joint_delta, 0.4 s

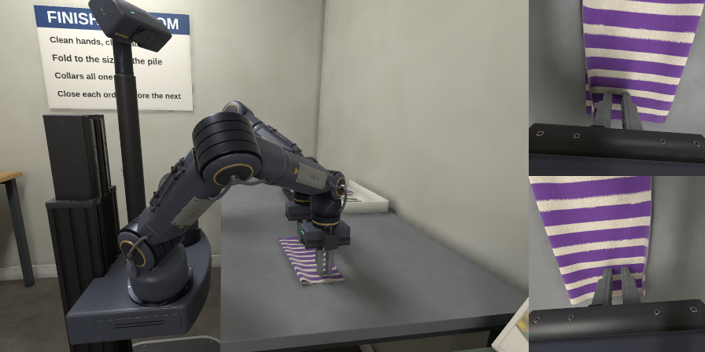R joints 32 36 50 100 -52 68 -52, 470 -215 14, 4 0 -100, 100 0 4, 12. L joints -29 47 7 85 -27 61 -41, 470 -40 14, 4 0 -100, -100 0 -4, 13. Torso joints 370. Base. Camera 221 -826 401, 15 96 -22, 99 -15 1

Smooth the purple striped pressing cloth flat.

R490514493478500514493519 L505511500482501509492516 B500500500
